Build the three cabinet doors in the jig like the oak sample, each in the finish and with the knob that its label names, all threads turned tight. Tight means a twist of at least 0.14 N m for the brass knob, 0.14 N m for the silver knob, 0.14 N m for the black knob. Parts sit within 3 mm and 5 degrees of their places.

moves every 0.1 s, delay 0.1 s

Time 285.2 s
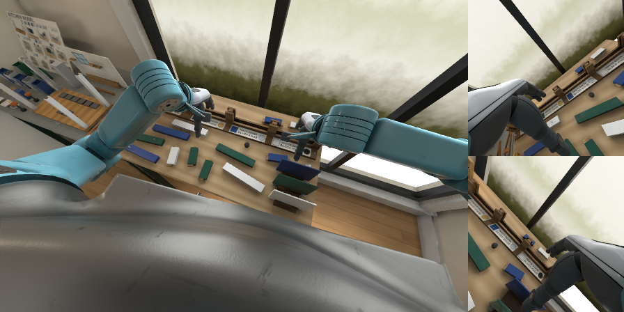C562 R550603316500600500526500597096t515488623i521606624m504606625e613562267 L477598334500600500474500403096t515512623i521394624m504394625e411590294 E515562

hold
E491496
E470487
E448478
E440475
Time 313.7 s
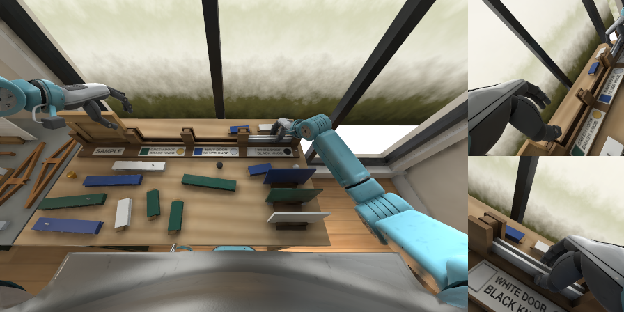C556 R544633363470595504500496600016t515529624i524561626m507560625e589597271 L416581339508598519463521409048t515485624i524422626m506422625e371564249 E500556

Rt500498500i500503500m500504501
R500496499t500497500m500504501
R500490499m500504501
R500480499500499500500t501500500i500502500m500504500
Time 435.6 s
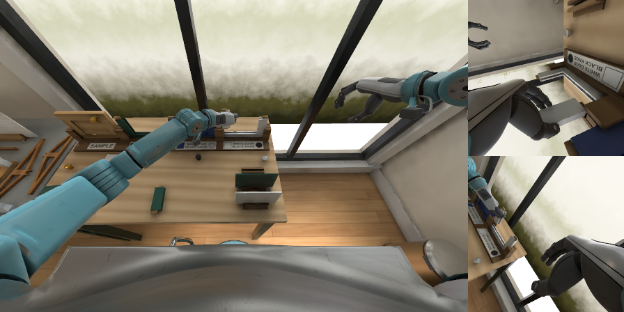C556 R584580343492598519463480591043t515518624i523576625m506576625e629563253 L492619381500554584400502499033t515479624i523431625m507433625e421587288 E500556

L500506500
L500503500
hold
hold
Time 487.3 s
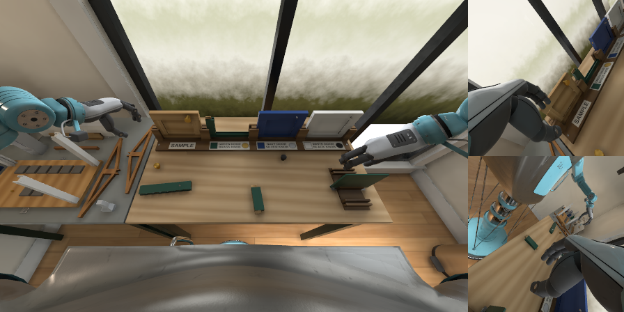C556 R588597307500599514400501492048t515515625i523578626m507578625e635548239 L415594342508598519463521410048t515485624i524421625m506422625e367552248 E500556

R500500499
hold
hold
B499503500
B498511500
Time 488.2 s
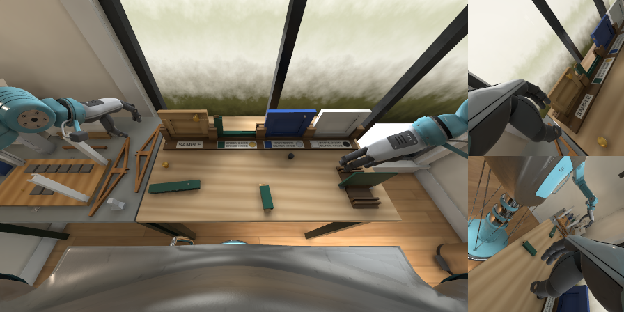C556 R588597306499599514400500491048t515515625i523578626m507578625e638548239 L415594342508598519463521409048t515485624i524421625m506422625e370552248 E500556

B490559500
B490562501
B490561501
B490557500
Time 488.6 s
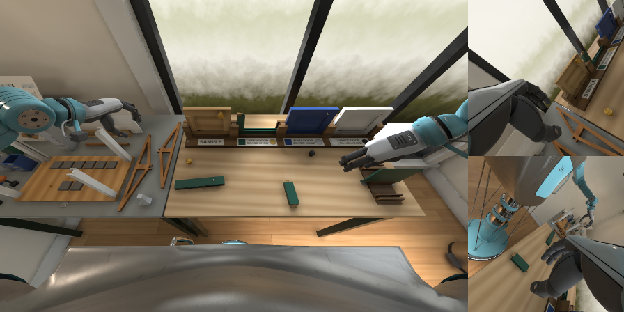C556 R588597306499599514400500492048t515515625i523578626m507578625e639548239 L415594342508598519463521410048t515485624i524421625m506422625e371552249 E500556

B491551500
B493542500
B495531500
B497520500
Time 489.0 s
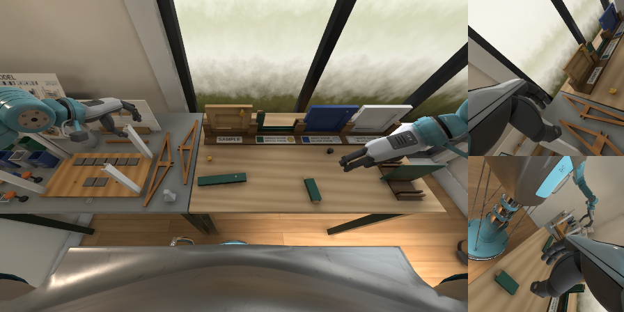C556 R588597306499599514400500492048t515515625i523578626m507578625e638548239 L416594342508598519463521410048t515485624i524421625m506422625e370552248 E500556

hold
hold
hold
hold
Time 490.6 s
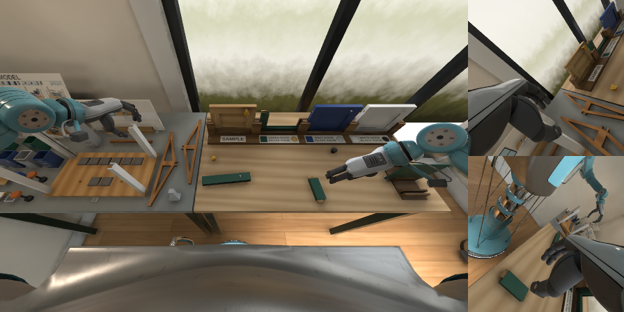C556 R588620306499599514400500491048t515515625i523578626m507578625e633560238 L415594342508598519463521410048t515485624i524421625m506422625e367552248 E500556

R500555500
R500542500
R500527500
R500513500
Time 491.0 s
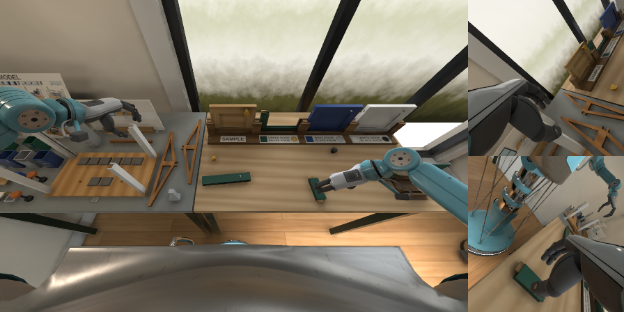C556 R588641306499599514400500491048t515515625i523578626m507578625e627574239 L415594342508598519463521410048t515485624i524421625m506422625e367552248 E500556

hold
hold
hold
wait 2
Le502507501
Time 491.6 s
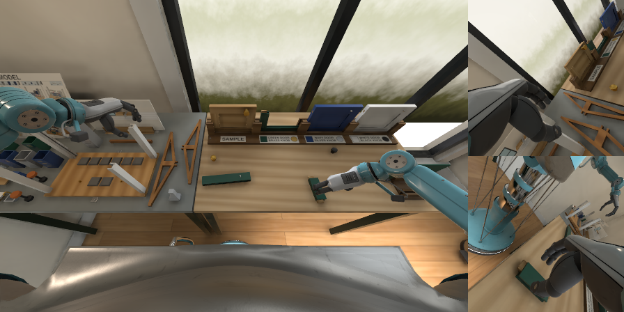C556 R588643306499599514400500492048t515515625i523578626m507578625e626576239 L415594342508598519463521410048t515485624i524421625m506422625e367552248 E500556

Le503515499
Le505521499
L500500500e507525499
Le509528500
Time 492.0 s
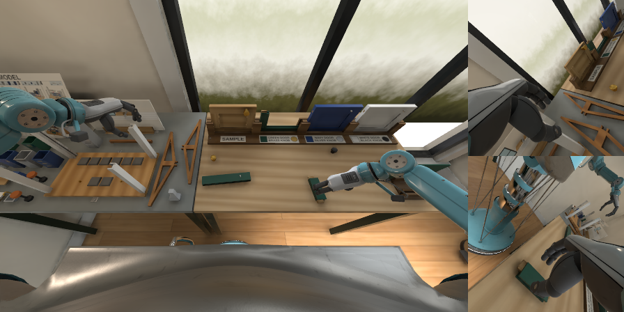C556 R588643306499599514400500492048t515515625i523578626m507578625e626576239 L415594342508598519463521410048t515485624i524421625m506422625e368557248 E500556

Le512532501
Le515534502
Le518535503
Le515526503
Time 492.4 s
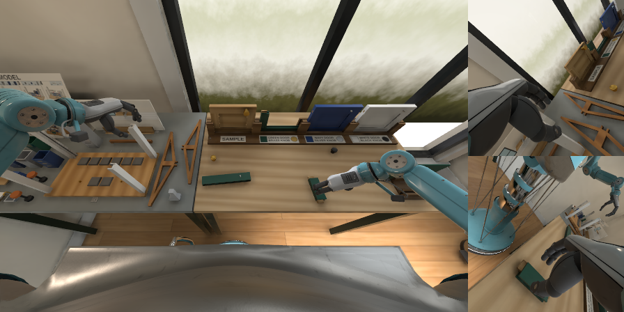C556 R588643306499599514400500492048t515515625i523578626m507578625e626576239 L415594342508598519463521410048t515485624i524421625m506422625e373570248 E500556

hold
hold
hold
R500504500
R500510500
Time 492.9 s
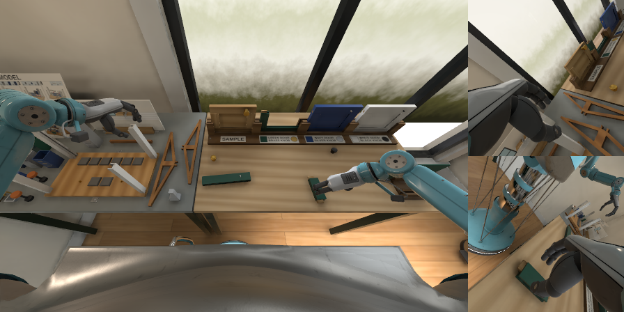C556 R588643306499599514400500492048t515515625i523578626m507578625e626576239 L415594342508598519463521410048t515485624i524421625m506422625e377577249 E500556

R500517500500501500500
R501521500
R500521500
R500517500t500503500i500496500m500497500
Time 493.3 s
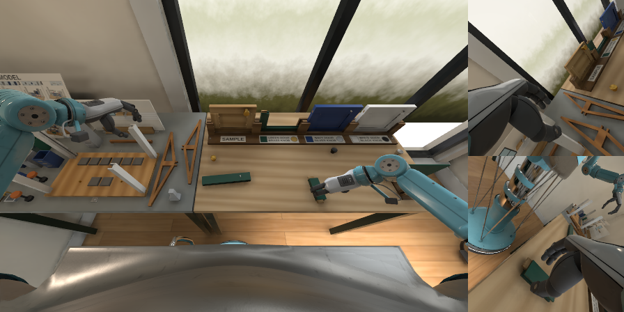C556 R588650306499599514400500492048t515515625i523578626m507578625e623579239 L415594342508598519463521410048t515485624i524421625m506422625e377576249 E500556

R500512500t500506500i500494500m500495500
R500508500
R500504500t500505499i500493499m500495500
Rt500504499i500493499m500495500
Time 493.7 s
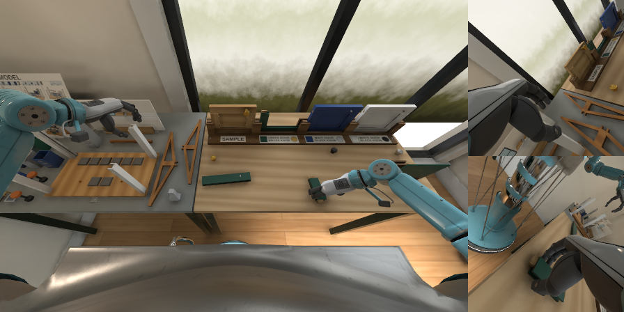C556 R588655306499599514400500492039t515520625i523573626m507574625e621582240 L415594342508598519463521410048t515485624i524421625m506422625e377576249 E500556

Rt500504500i500494500m500495500
Rt500499500i500501500m500495500
Rt500505499i500498499m500499499
Rt501512497i499495498m500496498
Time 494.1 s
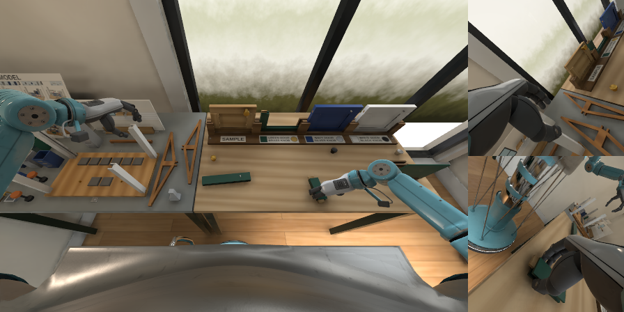C556 R588655306499599514400500492034t515520625i524570626m507570626e621583240 L415594342508598519463521410048t515485624i524421625m506422625e377576249 E500556

Rt501519496i499492498m500494497
Rt501516497
R500495500t501516497i499491499m499492498
R500489500i499491498
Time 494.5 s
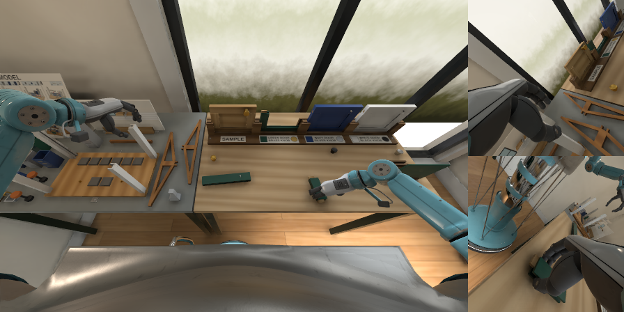C556 R588656306499599514400500492032t515523624i523570625m507570625e621583240 L415594342508598519463521410048t515485624i524421625m506422625e377576249 E500556

R500481500
R499476500
R500478500
R500484500
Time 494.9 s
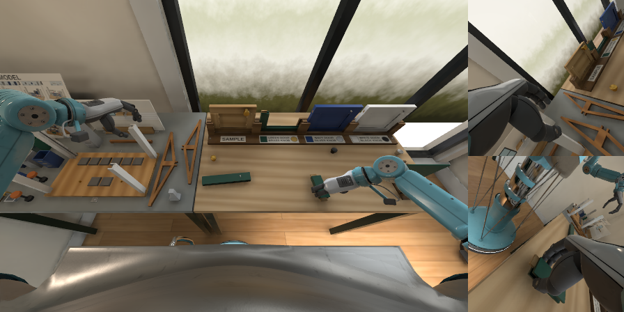C556 R588648306499599514400500492031t515523624i523569625m506570625e624579239 L415594342508598519463521410048t515485624i524421625m506422625e377576249 E500556

R500492500
hold
hold
hold
R499498505500496496500
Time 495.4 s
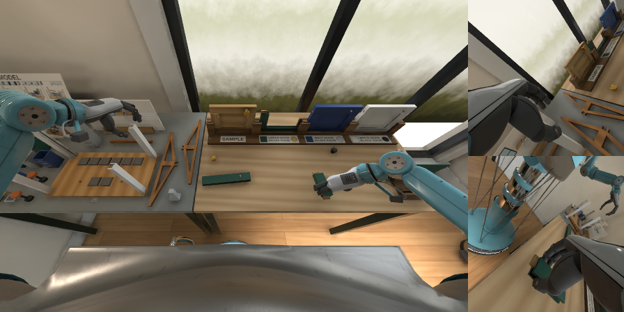C556 R588644306499599514400500492031t515523624i523569625m506570625e625577239 L415594342508598519463521410048t515485624i524421625m506422625e377576249 E500556

R498495512501491491500
R495491523501484484500
R493488530501478478500
R493485536501474474500
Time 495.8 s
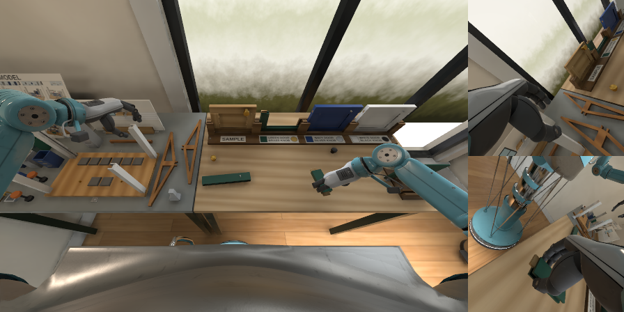C556 R588643311510598515403513480031t515523624i523569625m506570625e623578246 L415594342508598519463521410048t515485624i524421625m506422625e377576249 E500556

R493485537501472472500
R493484538501472471500
R493484538502471471500
R494485537502471471500
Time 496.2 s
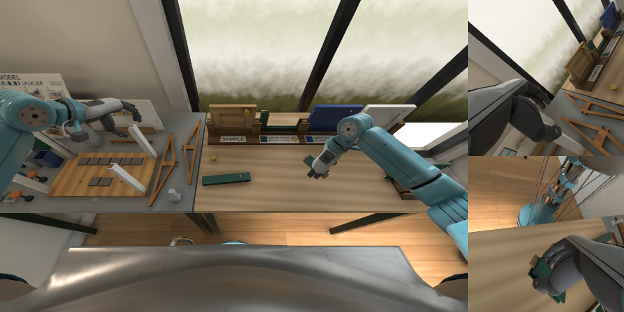C556 R586636327539588526430547446031t515523624i523569625m506570625e613580268 L415594342508598519463521410048t515485624i524421625m506422625e377576249 E500556

R494486536501472471500
R495486536501472472500
R495486536501471472500
R496487535502471472500
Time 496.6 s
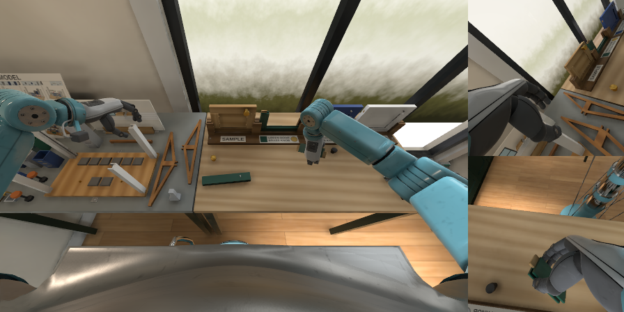C556 R585629343557567548482567428031t515523624i523569625m506570625e600577284 L415594342508598519463521410048t515485624i524421625m506422625e377576249 E500556

R496487535502472472500
R497487536502472472500
R498487536501471472500
R499487536501471471500
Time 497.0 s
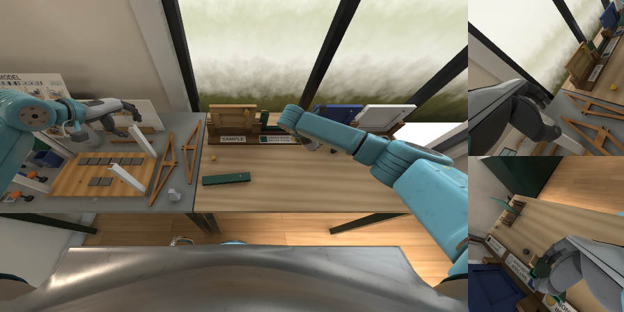C556 R583622360554542573540564434031t515523624i523569625m506570625e591573293 L415594342508598519463521410048t515485624i524421625m506422625e377576249 E500556

R499487536501471472500
R499486536501472472500
R499486536501472472500
R500488535501473474500
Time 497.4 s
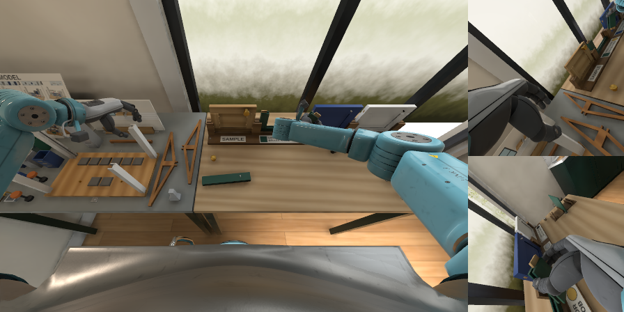C556 R582615376533522592584538461031t515523624i523569625m506570625e588569296 L415594342508598519463521410048t515485624i524421625m506422625e377576249 E500556

R501492533500475476500
R501499525500481482500
R500506516499489489500
R500509507
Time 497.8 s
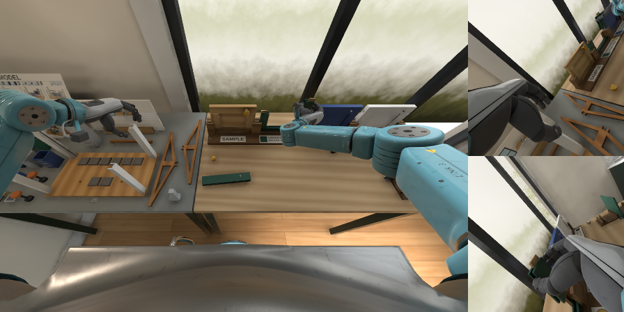C556 R580611390505514599600505494031t515523624i523569625m506570625e588567297 L415594342508598519463521410048t515485624i524421625m506422625e377576249 E500556

R501509502
R501507500
hold
hold
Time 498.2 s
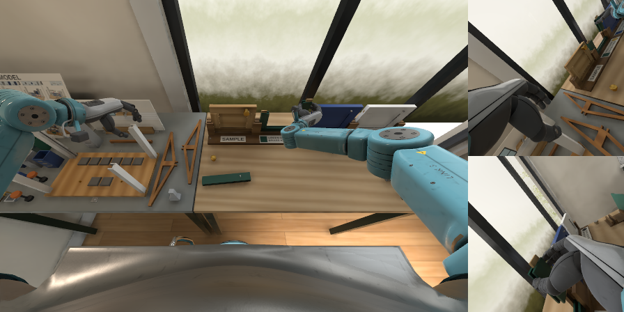C556 R580614392502515599600501497031t515523624i523569625m506570625e586569297 L415594342508598519463521410048t515485624i524421625m506422625e377576249 E500556

hold
hold
hold
R501501500
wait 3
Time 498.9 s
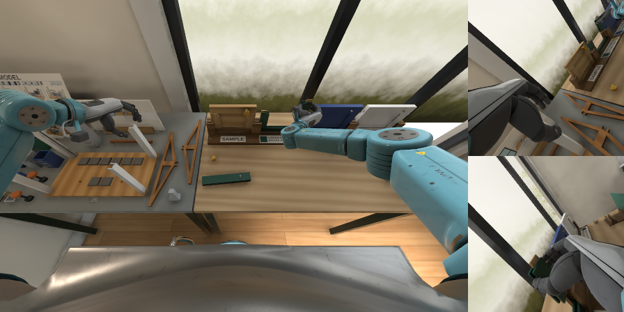C556 R581614392503515599600501497031t515523624i523569625m506570625e585569297 L415594342508598519463521410048t515485624i524421625m506422625e377576249 E500556

hold
R499500500
Rt500516496
R499502500501500500500
R499505500
R499508500
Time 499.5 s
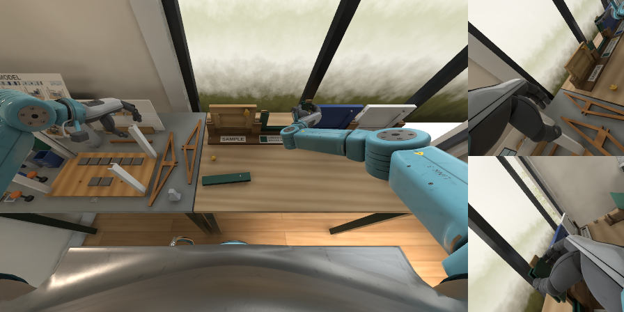C556 R580615392503514599600501497031t514523624i523569625m506570625e585570297 L415594342508598519463521410048t515485624i524421625m506422625e377576249 E500556

R499510500
R500511500
R501510500
R500509500
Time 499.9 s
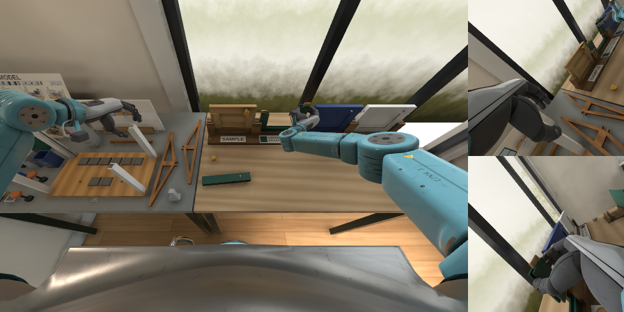C556 R580619392503514599600501497031t514523624i523569625m506570625e582572297 L415594342508598519463521410048t515485624i524421625m506422625e377576249 E500556

R499507500
hold
R500501500
hold
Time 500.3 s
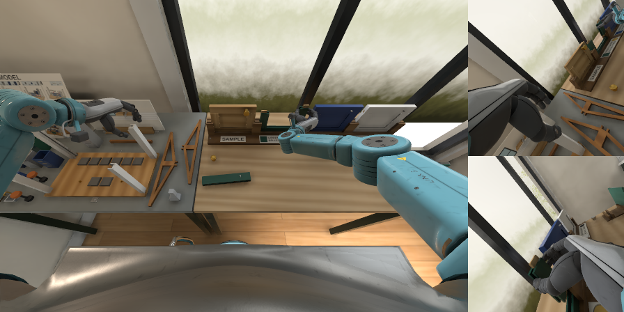C556 R580621392502514599600501497031t514523624i523569625m506570625e580574296 L415594342508598519463521410048t515485624i524421625m506422625e377576249 E500556

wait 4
R500499500
Rt502516496
hold
hold
R501506500500500501500
R502511500500501502500
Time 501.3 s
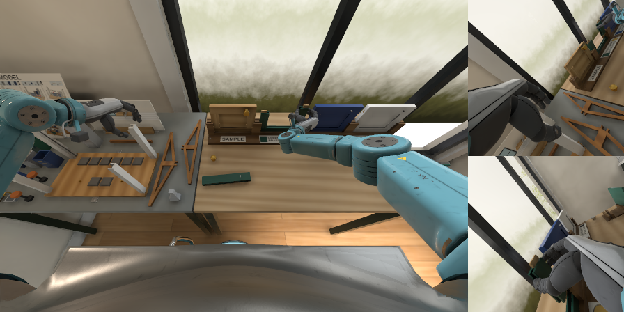C556 R580621392503514599600501497031t514523624i523569625m506570625e580574296 L415594342508598519463521410048t515485624i524421625m506422625e377576249 E500556

R502514500
R501513500500500501500
R500511500
R500508500
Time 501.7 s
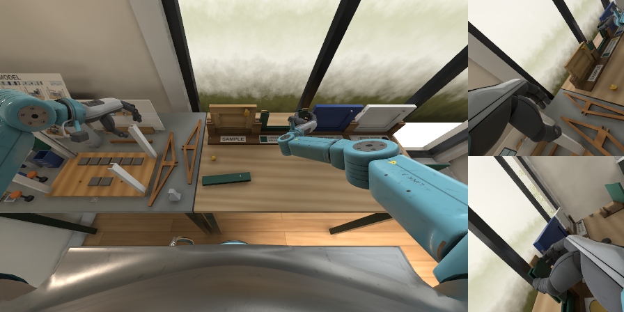C556 R581626392503514599600504497031t515523624i523569625m506570625e576577296 L415594342508598519463521410048t515485624i524421625m506422625e377576249 E500556

R500506500
R500503500
hold
R501501500
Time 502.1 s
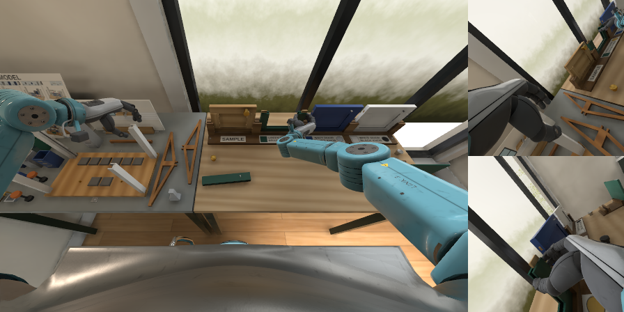C556 R581628392503514599600504497031t515523624i523569625m506570625e574579295 L415594342508598519463521410048t515485624i524421625m506422625e377576249 E500556

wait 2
Rt501508499i500496500m500496499
R501500501t499500500i500500501m500499500
Rt500499500i500501500m500501500
Rt500499500i500502500m500502500
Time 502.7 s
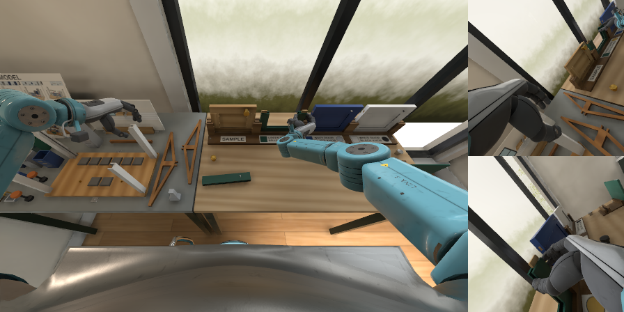C556 R581629392503514599600504497034t515521624i524570626m506570625e574579295 L415594342508598519463521410048t515485624i524421625m506422625e377576249 E500556

R500500500t500499500i500503499m500503500
Rt500498500i500503500m500504500
R500499495t500497500i500503500m500505500
R501498489
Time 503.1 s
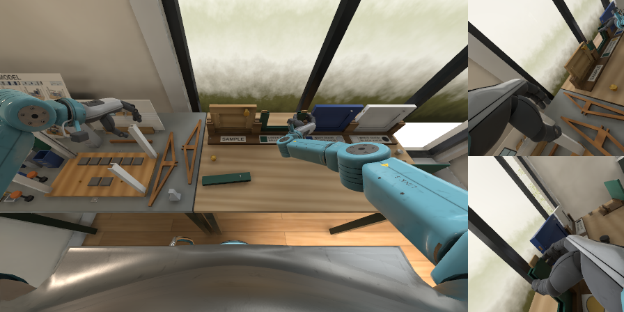C556 R580629392503514599600504497038t515519624i524573625m506572625e574579295 L415594342508598519463521410048t515485624i524421625m506422625e377576249 E500556

R500497480501500500500t500499500
R500497474502502502500t500504500i500497500m500497500
R503496474506506506500t500506500i500495500m500491500
R506496479511510511500i500495500m500493500
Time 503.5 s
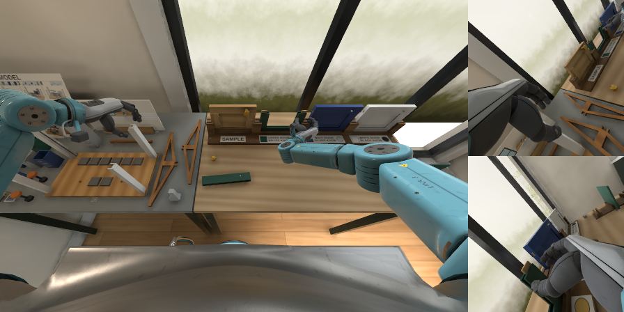C556 R581627383505512599600506494039t515519624i524573625m506574625e583577294 L415594342508598519463521410048t515485624i524421625m506422625e377576249 E500556

R509496485517515516500t500505500i500495500m500495500
R512495489521519520500t500504500i500496500m500497500
R513495491523521522500t500504500m500497500
R514494492523521523500t500501500i500499500m501500500
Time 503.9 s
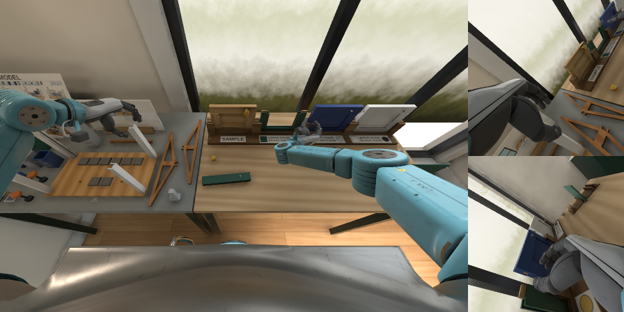C556 R586624376527491596591534477027t515525624i524567626m506567625e582580292 L415594342508598519463521410048t515485624i524421625m506422625e377576249 E500556

R514494493523521523500t500504499i500497499m500498499
R513494494523521523500t500502500i500499500m500499500
R513493494523521523500t500504499i500498499m500498499
R514492494522521523500t501509498i499496499m500495499
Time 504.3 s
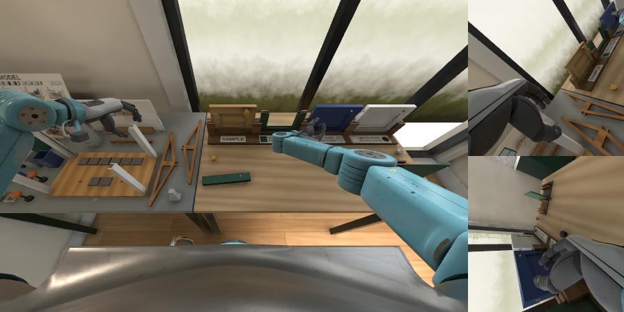C556 R593621373560476576565570471022t515528624i524565625m506565625e575582293 L415594342508598519463521410048t515485624i524421625m506422625e377576249 E500556

R517492494522521523500t500500501i500501500m500500501
R520492492523521522500t500498501m500501501
R529493488522521522500m500503501e527491499
R539495483522520522500e540492492
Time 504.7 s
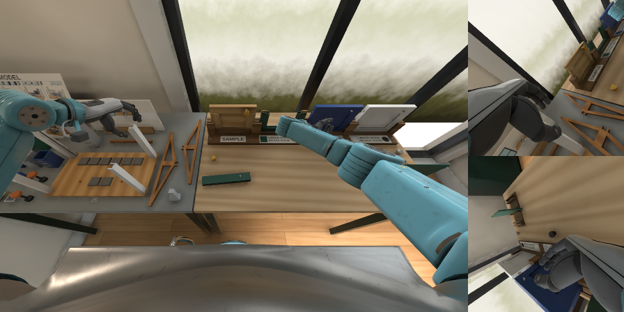C556 R602618368587481546530594483020t515530624i524565625m507564625e576579295 L415594342508598519463521410048t515485624i524421625m506422625e377576249 E500556

R549496478522520521500e548494483
R554497475521520521500e550495476
R555498474521519521500e550494472
R556497474521519521500
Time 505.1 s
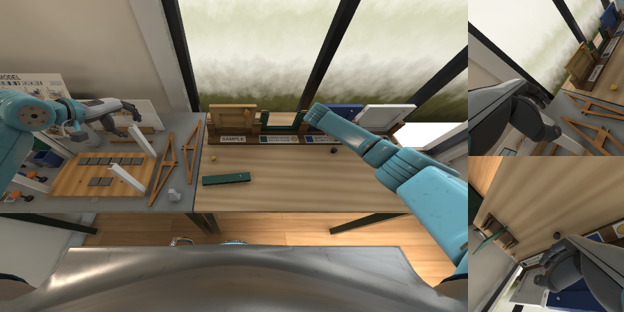C556 R623617358599501515497599511022t515528624i524565625m507565625e595576288 L415594342508598519463521410048t515485624i524421625m506422625e377576249 E500556

R557497474521520521500
R557497473521520521500
R557497473521519521500
R557496473521519521500
